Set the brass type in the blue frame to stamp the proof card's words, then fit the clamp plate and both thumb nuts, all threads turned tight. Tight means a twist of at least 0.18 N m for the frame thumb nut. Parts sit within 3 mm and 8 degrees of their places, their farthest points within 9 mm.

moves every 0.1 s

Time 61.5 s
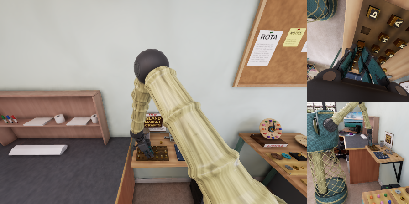C525 R493670384538593501498500600017e498509337

R515473507494485504500e547479506
R523479513491476507500
R529490516489468508500
R529496516489465509500e578501522
R527499515490463509500e579507520
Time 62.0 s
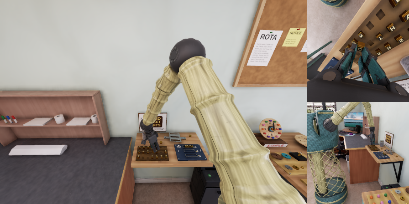C525 R505661391525597500451512586017e532503344

R526501514492462509500e579513517
R525502514493461509500
R524502514494460510500
R523502512496459510500e579525505
R522501510497458510500
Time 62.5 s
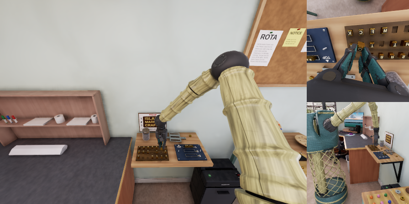C525 R518662398507600500404507527017e575513350

R523500510499457511500
R522499509501458511500e571533492
R521499507502459510500e568535489
R522499506503459510500e561536487
R523499506505460510500e558536483
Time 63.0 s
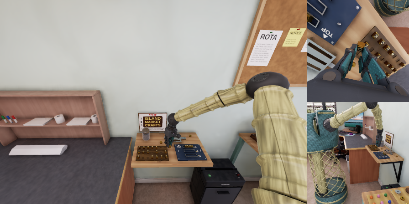C525 R530661403487599500414489450017e613531345

R524499506507460510500e556538480
R525499505508461510500e552538478
R527498504509462510500e547537476
R529500504510464509500e543535474
R531502504511465509500e539536474
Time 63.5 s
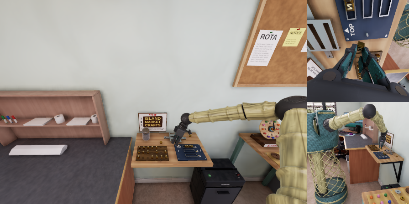C525 R545661406470595500472491405017e640551332

R531507504510473507500
R530513504506484504500
R522515503503492502500
R513513501
R506508500
